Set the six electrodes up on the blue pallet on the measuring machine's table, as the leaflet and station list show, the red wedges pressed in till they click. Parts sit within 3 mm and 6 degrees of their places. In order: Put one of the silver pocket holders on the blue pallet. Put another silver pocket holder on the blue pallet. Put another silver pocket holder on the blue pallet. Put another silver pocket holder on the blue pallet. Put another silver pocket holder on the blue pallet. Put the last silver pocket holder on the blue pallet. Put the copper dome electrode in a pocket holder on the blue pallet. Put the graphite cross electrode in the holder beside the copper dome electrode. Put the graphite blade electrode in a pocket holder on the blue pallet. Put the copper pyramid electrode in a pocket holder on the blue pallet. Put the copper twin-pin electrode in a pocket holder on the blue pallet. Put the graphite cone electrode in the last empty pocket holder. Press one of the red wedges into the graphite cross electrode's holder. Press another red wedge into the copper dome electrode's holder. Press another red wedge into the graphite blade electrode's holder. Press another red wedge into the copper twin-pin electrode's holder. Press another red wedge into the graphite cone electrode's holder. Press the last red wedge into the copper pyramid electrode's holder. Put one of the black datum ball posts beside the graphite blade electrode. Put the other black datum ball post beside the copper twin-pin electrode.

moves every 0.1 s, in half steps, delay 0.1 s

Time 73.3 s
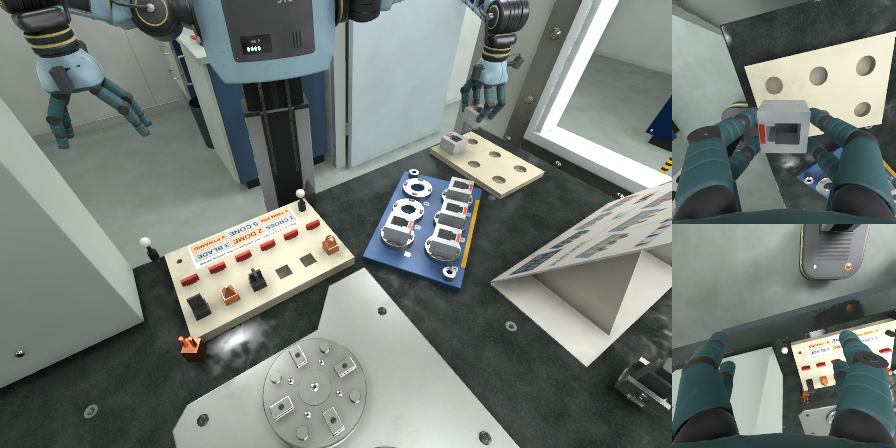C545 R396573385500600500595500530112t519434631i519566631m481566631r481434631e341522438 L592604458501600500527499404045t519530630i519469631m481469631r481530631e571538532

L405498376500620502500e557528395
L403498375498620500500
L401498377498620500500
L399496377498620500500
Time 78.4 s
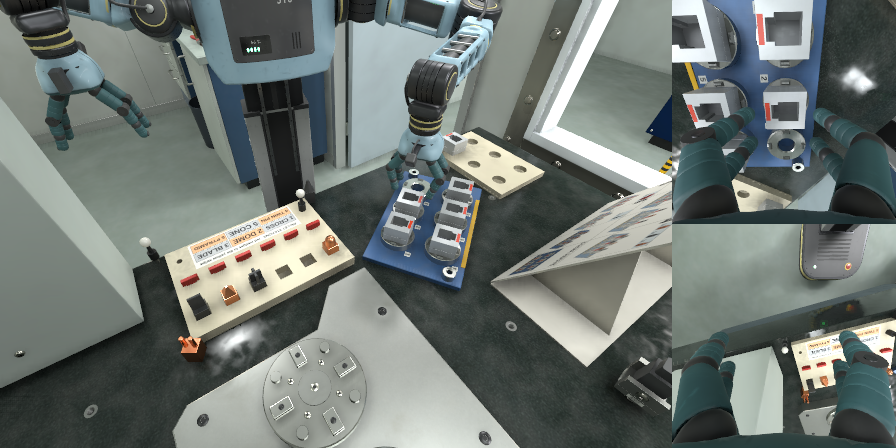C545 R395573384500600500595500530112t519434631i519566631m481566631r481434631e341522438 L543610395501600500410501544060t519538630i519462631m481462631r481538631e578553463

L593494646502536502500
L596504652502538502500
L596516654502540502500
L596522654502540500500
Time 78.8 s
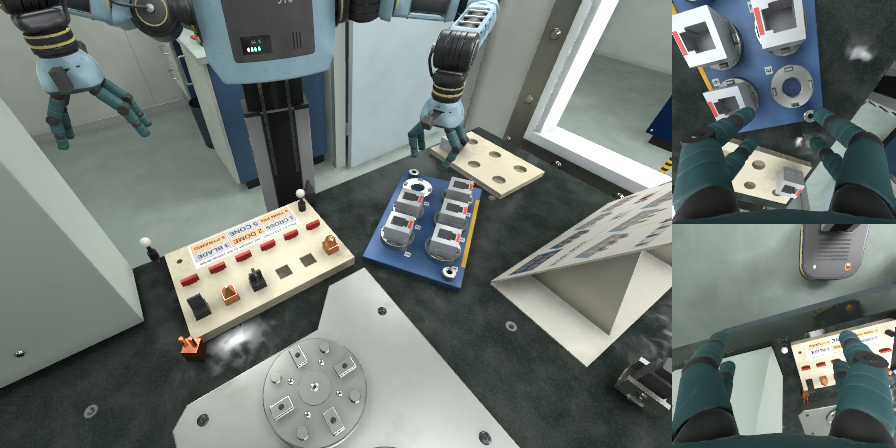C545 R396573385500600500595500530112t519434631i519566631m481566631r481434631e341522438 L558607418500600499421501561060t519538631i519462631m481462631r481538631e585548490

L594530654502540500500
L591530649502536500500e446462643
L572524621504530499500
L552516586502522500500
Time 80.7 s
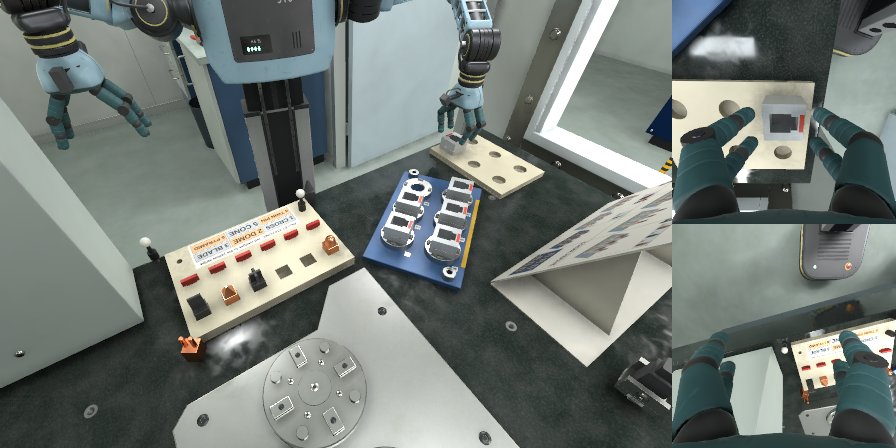C545 R396573385500600500595500530112t519434631i519566631m481566631r481434631e341522438 L582618456499600500446499584060t519538631i519462631m481462631r481538631e574538528

L500528502
hold
L498506502
hold
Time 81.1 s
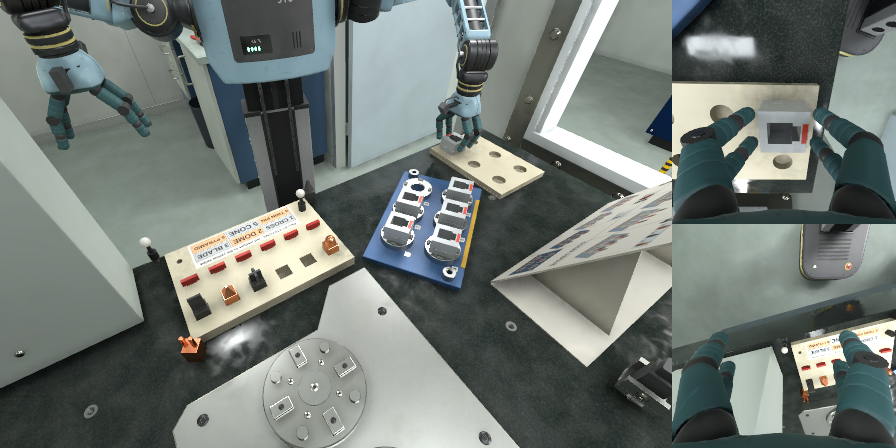C545 R396573385500600500595500530112t519434631i519566631m481566631r481434631e341522438 L582623456499600500445499584060t519538631i519462631m481462631r481538631e575538526

L498500502t500494500i500506500m500506500r500494500
Lt500488500i500512500m500512500r500488500
Lt500488500i500512500m500512500r500488500
Lt500498500i500505500m500505500r500495500
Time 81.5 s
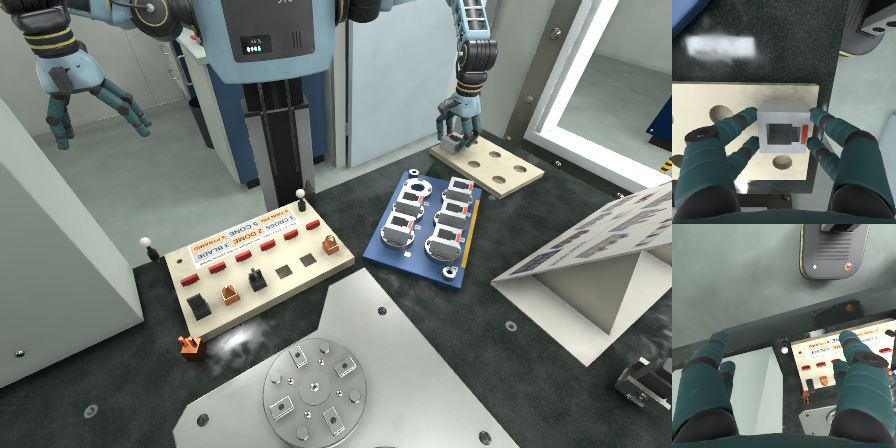C545 R396573385500600500595500530112t519434631i519566631m481566631r481434631e341522438 L582623456499600500445499584048t519531632i519468631m481468631r481532631e575538526

Lt500491497i500516496m500516496r500485497
Lt500483494i500529491m500528491r500473492
Lt500479493i500533488m500533488r500468489
Li500532489r500469489
hold
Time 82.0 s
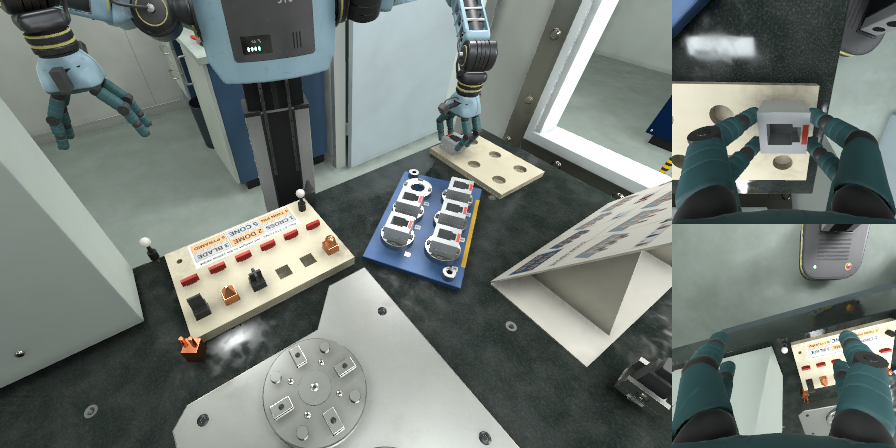C545 R396573385500600500595500530112t519434631i519566631m481566631r481434631e341522438 L582623456499600500445499584045t519530630i519469631m481469631r481530631e575538526

hold
L498480500
L498460500
L500432500
L498416502e484498527
L498420502
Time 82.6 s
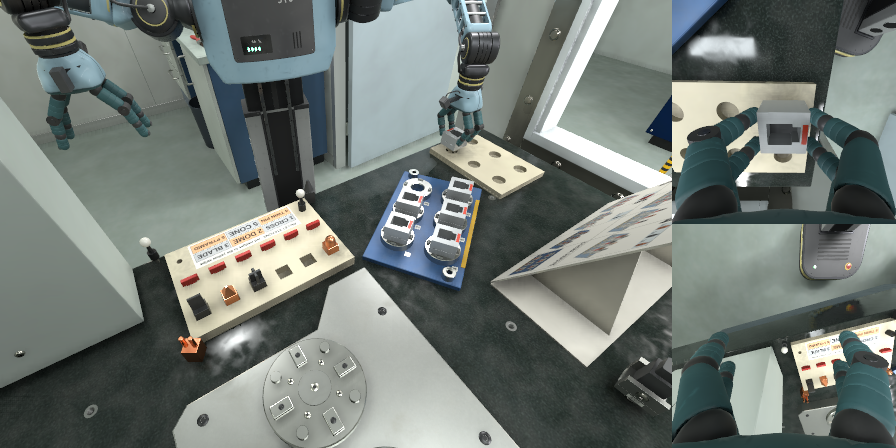C545 R396573384500600500595500530112t519434631i519566631m481566631r481434631e341522438 L582617456499600500446500584045t519530630i519469631m481469631r481530631e574538528

L498438502
L500464502500500500500
hold
hold
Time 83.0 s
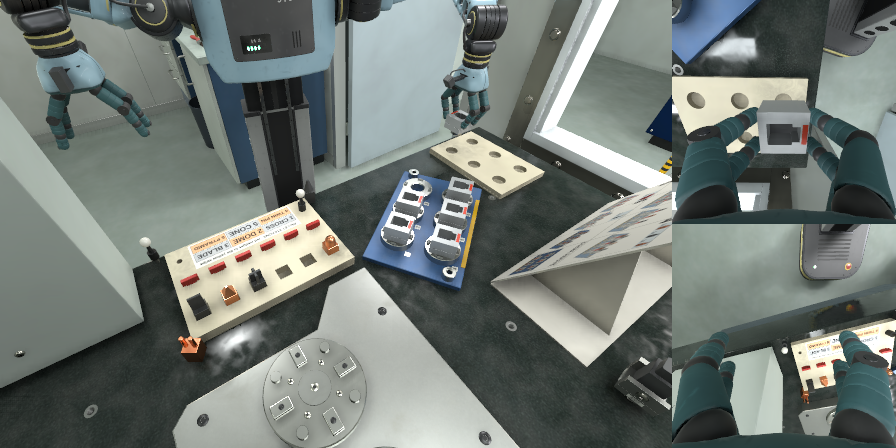C545 R396573385500600500595500530112t519434631i519566631m481566631r481434631e341522438 L582606456499600500446500584045t519530630i519469631m481469631r481530631e572538531

hold
hold
L498498500500498500500
L498498498500492500500
L495496495500484500500
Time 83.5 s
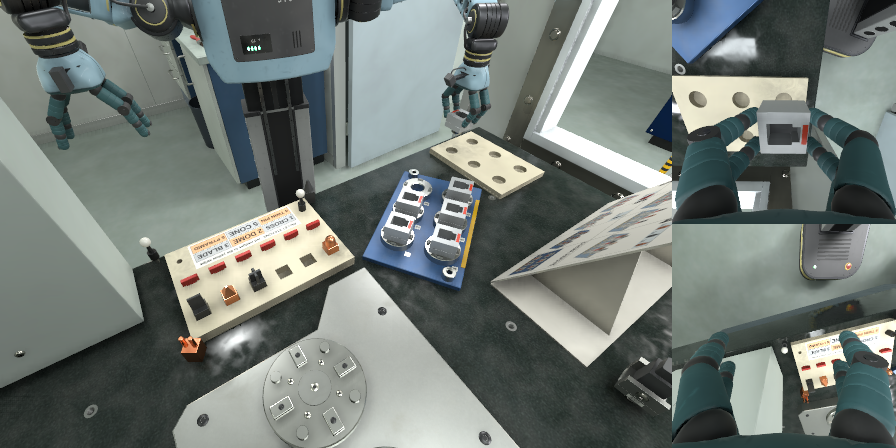C545 R396573385500600500595500530112t519434631i519566631m481566631r481434631e341522438 L582605456499600500445500583045t519530630i519469631m481469631r481530631e572538531

L494496489500474500500
L491496483500466500500
L490496479500456502500
L490496475500446502500e515514479
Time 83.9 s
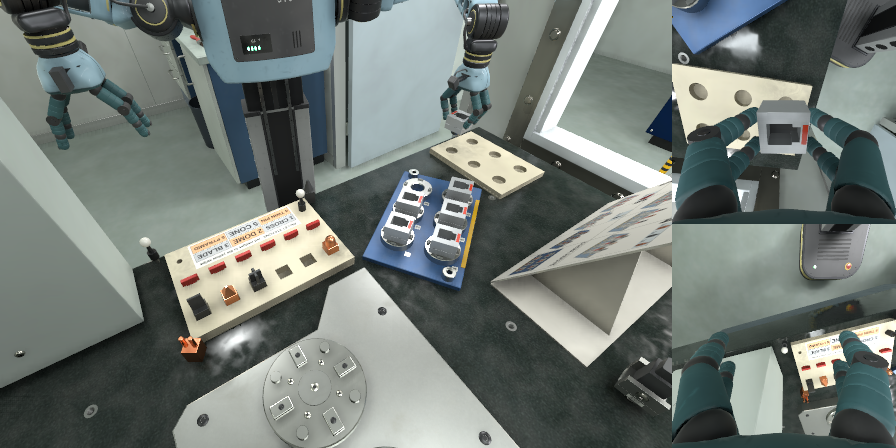C545 R396573385500600500595500530112t519434631i519566631m481566631r481434631e341522438 L581605453499600500429499571045t519530630i519469631m481469631r481530631e574538528

L487494472498438502500
L484494466500430500500
L481494463500422500500
L479492461500414502500
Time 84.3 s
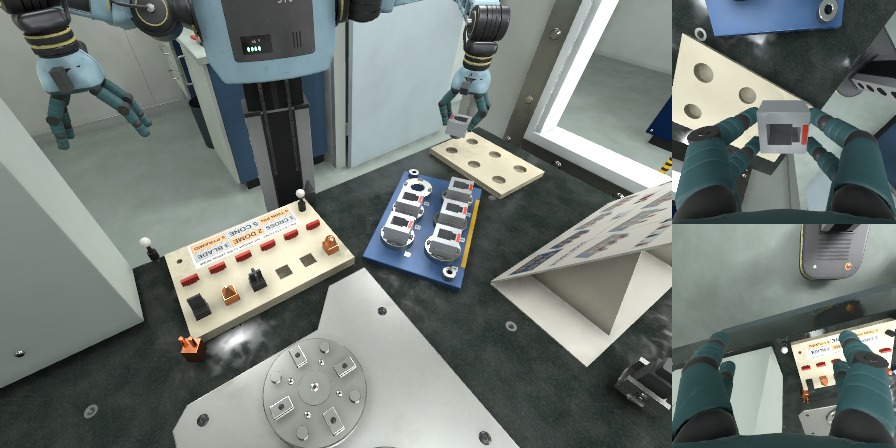C545 R396573385500600500595500530112t519434631i519566631m481566631r481434631e341522438 L579605448498600500409498542045t519530630i519469631m481469631r481530631e576540525

L476490457500408502500
L474490456502402502500
L472490454502398500500
L472488454502394500500t500481495
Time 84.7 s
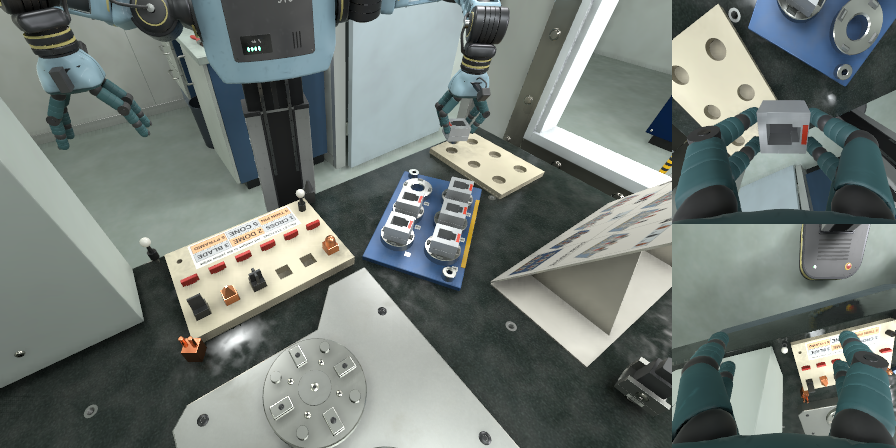C545 R396573385500600500595500530112t519434631i519566631m481566631r481434631e341522438 L575603440497600500401497486045t519530630i519469631m481469631r481530631e580541517

L469486453502392500500
L467486453502390502500
L465484453502388500500
L463484454502388500500
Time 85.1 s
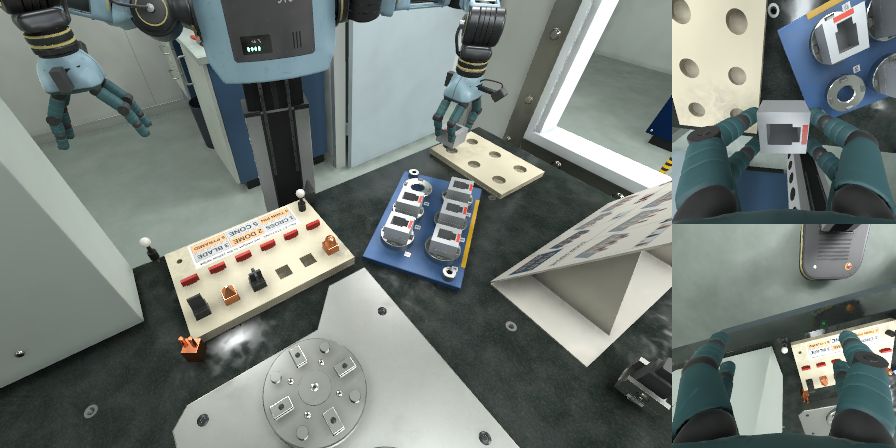C545 R396573385500600500595500530112t519434631i519566631m481566631r481434631e341522438 L569602431497600500431498428045t519530630i519469631m481469631r481530631e583543508

L464482456502388500500
Re500500500 L462482458502390500500e506504444
L463482460502394500500e504500444
L463482462502398498500e504498444
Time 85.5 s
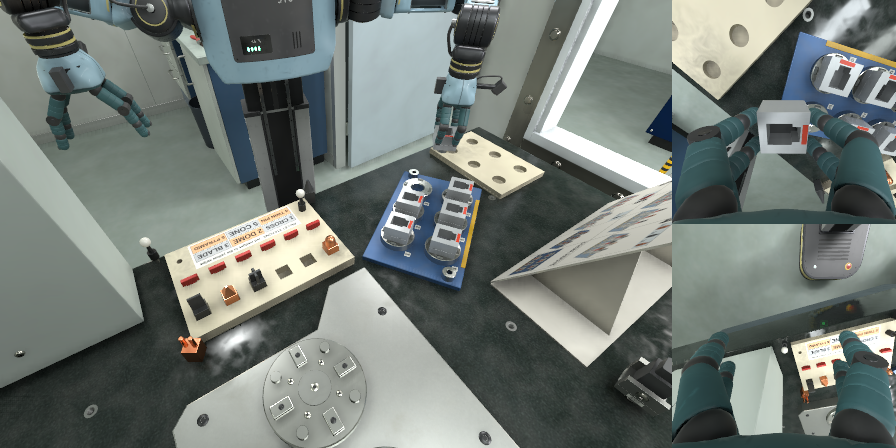C545 R396573384500600500595500530112t519434631i519566631m481566631r481434631e341522438 L563599423497600500492499400045t519530630i519469631m481469631r481530631e584545498

L464482466502404498500e501500447
L464482468502408498500e500500451
L467484471500414500500e498498454
L467484475500422500500
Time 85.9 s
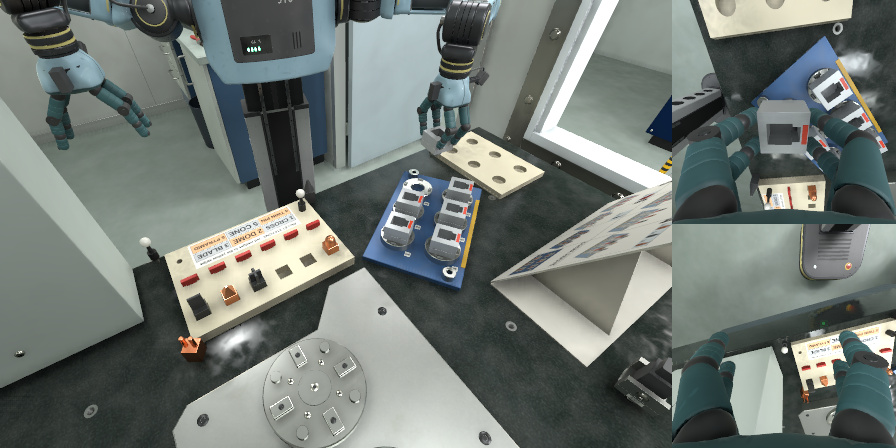C545 R396573384500600500595500530112t519434631i519566631m481566631r481434631e341522438 L557596416499600500549501413045t519530630i519469631m481469631r481530631e585545489

L470486479500430498500
L475486482500438498500
L479488485500446498500
L481490487500456500500
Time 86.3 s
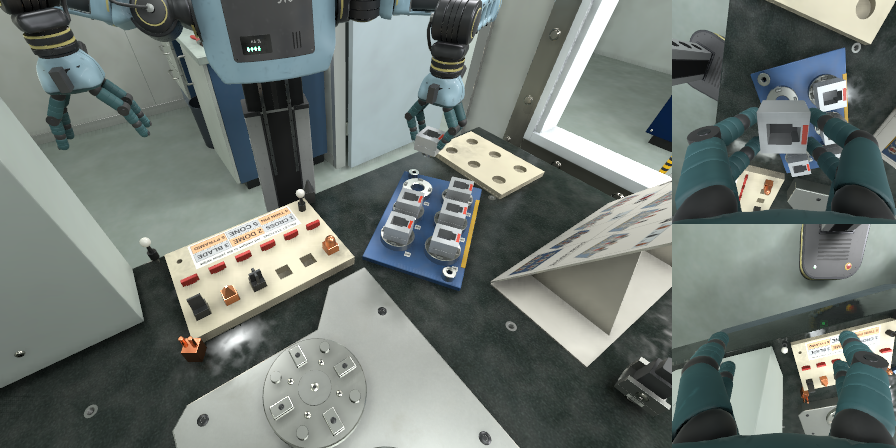C545 R396573384500600500595500530112t519434631i519566631m481566631r481434631e341522438 L552594412500600500581500441045t519530630i519469631m481469631r481530631e584545482

L484492491500466500500
L489492494500476500500
L494494499500484500500
hold
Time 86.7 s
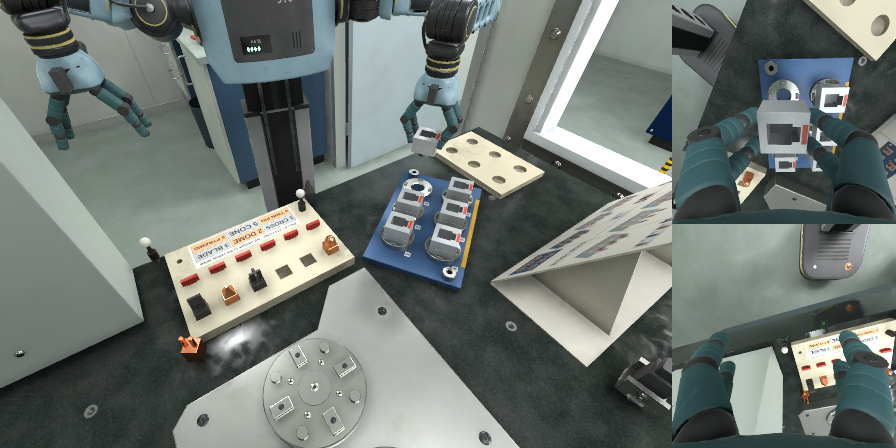C545 R396573384500600500595500530112t519434631i519566631m481566631r481434631e341522438 L549593410500600500591500459045t519530630i519469631m481469631r481530631e584545479

hold
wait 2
L500502502
L500518502
L500542502
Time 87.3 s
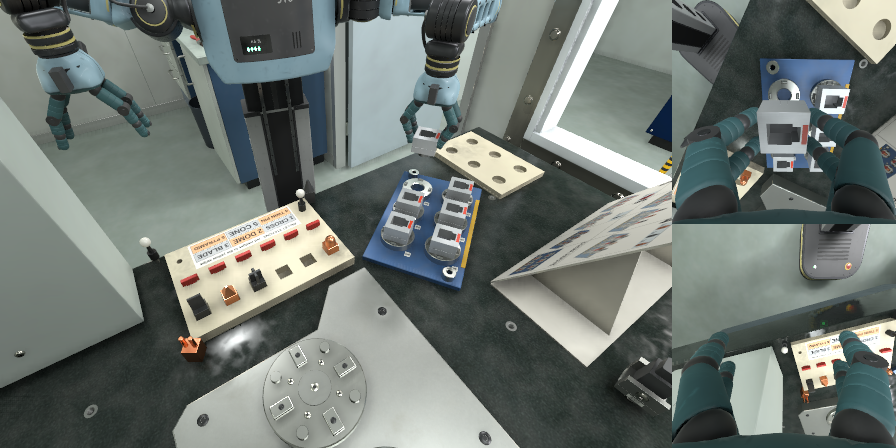C545 R396573384500600500595500530112t519434631i519566631m481566631r481434631e341522438 L549593410500600500592500461045t519530630i519469631m481469631r481530631e584545478

L500572502498500498500
L498594502
L498590502
L498570502
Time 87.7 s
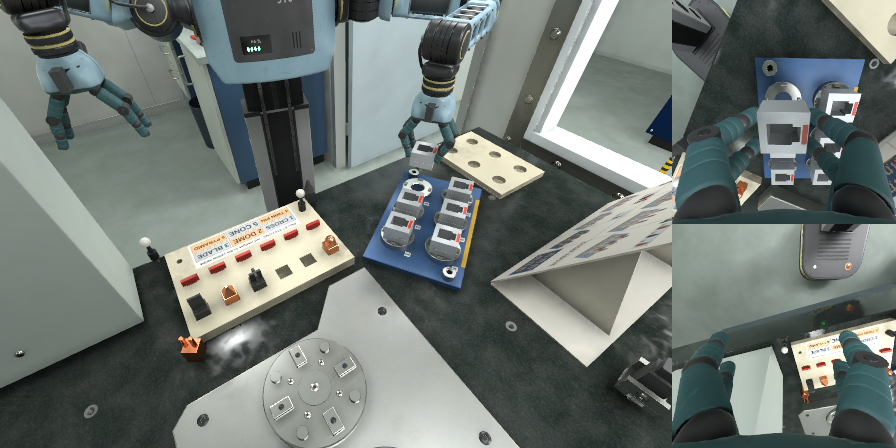C545 R396573384500600500595500530112t519434631i519566631m481566631r481434631e341522438 L549604410501600500592499461045t519530630i519469631m481469631r481530631e584548479

L500542502
hold
L498504502
hold
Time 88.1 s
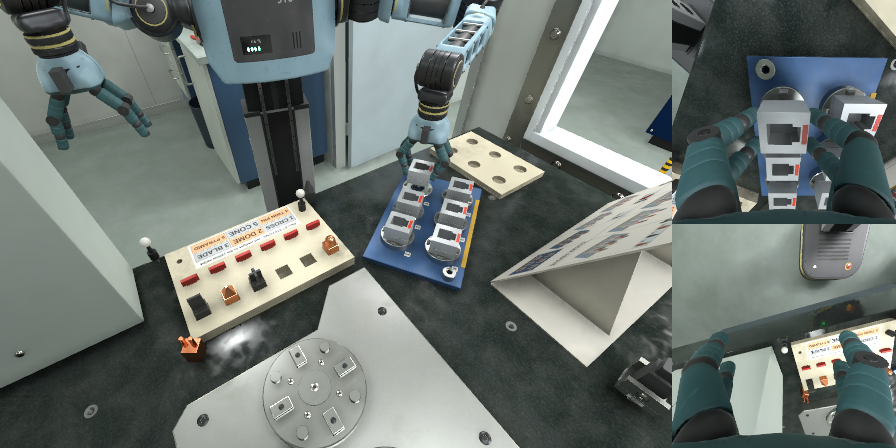C545 R396573384500600500595500530112t519434631i519566631m481566631r481434631e341522438 L549614410501600499592499461045t519530630i519469631m481469631r481530631e583551478

hold
hold
L501502504
L501508504500502502500
L501516504
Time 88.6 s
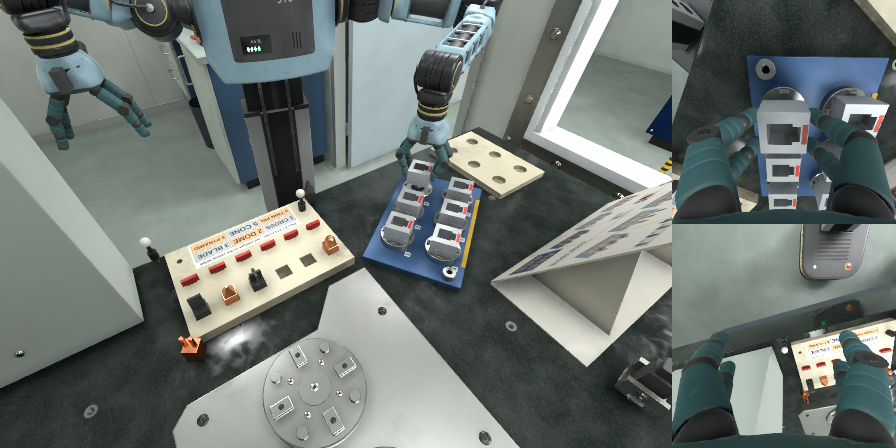C545 R396573384500600500595500530112t519434631i519566631m481566631r481434631e341522438 L549615410501600499592499461045t519530630i519469631m481469631r481530631e583551479

L500520502
L500522502t500482496
L500520502e499498494
L498516502
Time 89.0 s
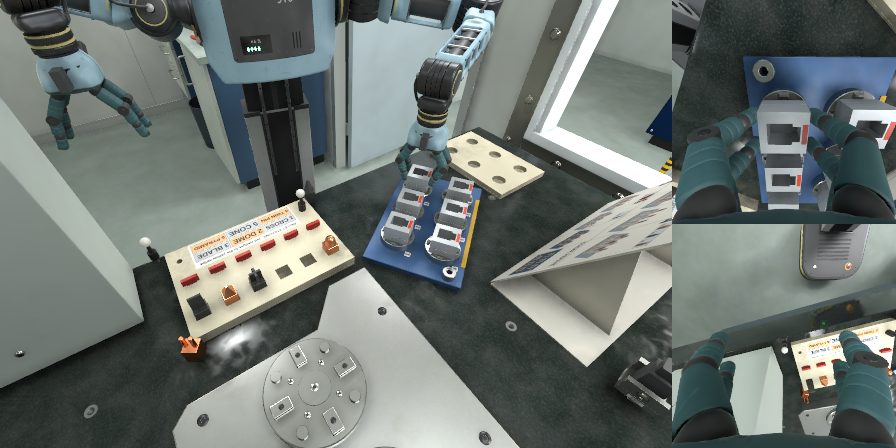C545 R396573384500600500595500530112t519434631i519566631m481566631r481434631e341522438 L549618410500600500592500460045t519530630i519469631m481469631r481530631e583552479

L498510502
hold
L500500502
hold
hold
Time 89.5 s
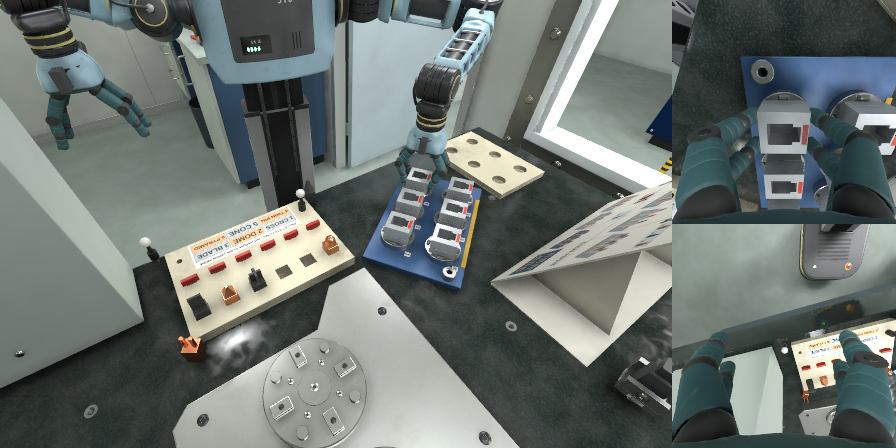C545 R396573385500600500595500530112t519434631i519566631m481566631r481434631e341522438 L549620410500600499592500460045t519530631i519469631m481469631r481530631e583552478

L500502502t500491498i500517496m500517496r500484496
Lt500501500i500501500m500501500r500501500
Lt500502500i500498500m500498500r500502500
Lt500504500i500496500m500496500r500504500
Lt500506500i500494500m500494500r500506500
Lt500506500i500493500m500494500r500506500
Lt500503500i500496500m500496500r500504500
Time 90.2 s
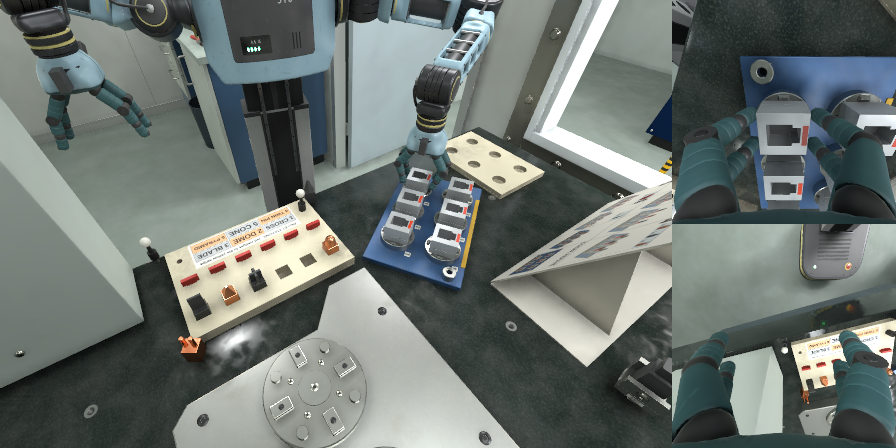C545 R396573384500600500595500530112t519434631i519566631m481566631r481434631e341522438 L549621410500600500592500460056t519536631i519464631m481464631r481535631e583552478

Li500499500
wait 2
L500478502
L499452496
L499418470
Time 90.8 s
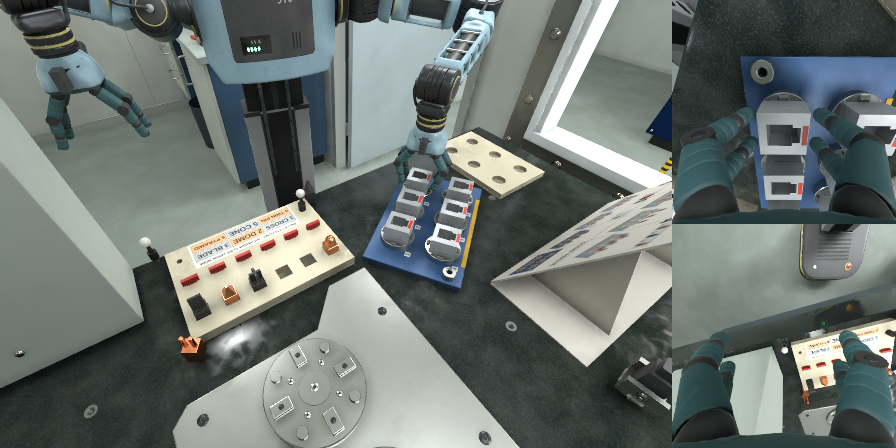C545 R396573384500600500595500530112t519434631i519566631m481566631r481434631e341522438 L549620410500600499592500460060t519538631i519462631m481462631r481538631e583552478

L497394434
L496376383
L493374343
L491388321
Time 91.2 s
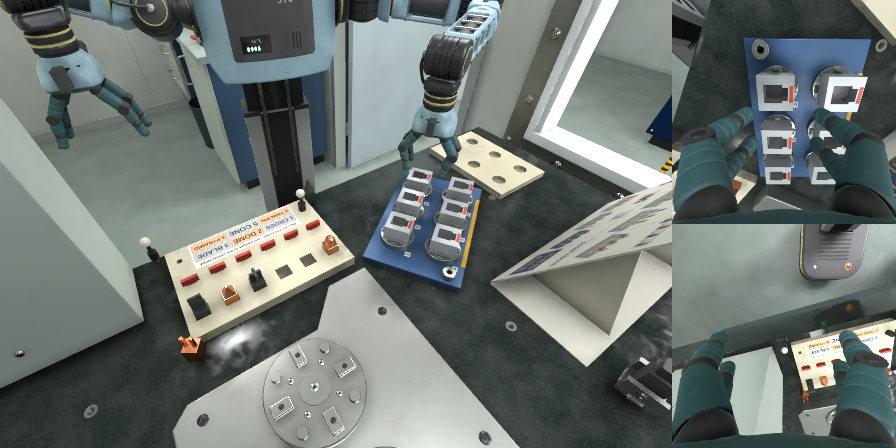C545 R396573385500600500595500530112t519434631i519566631m481566631r481434631e341522438 L549603400500600499592500460060t519538631i519462631m481462631r481538631e581548470

L489412321500500498500
L489446356
L492474396
L497492446
